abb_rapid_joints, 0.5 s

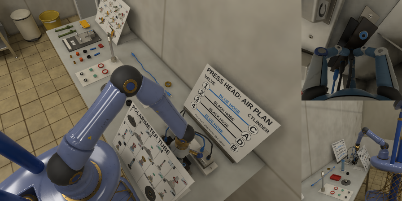R joints -12 50 -36 111 51 37 124, 471 -124 50, 0 1 -100, -100 4 0, 10, tips 0 -14 132, 11 6 131, -11 6 132. Torso joints 594. Base. Camera 160 -317 982, 35 47 -81, 80 -60 0
MoveAbsJ [-11.8,50.0,-36.5,111.0,50.7,36.9,124.3], vmax, fine, tool0;
g_MoveTo 9.9;
Set_thumb [0.0,-14.2,131.9];
Set_index [10.9,6.0,131.2];
Set_middle [-10.5,6.2,131.6];
Set_torso [594.4];
Set_base [0.0,0.0,0.0];

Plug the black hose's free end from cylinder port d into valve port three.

MoveAbsJ [-13.7,43.8,-42.0,113.0,45.3,41.4,125.8], vmax, fine, tool0;
g_MoveTo 31.4;
Set_thumb [0.0,-27.3,132.2];
Set_index [22.5,12.9,132.3];
Set_middle [-22.4,13.3,131.9];
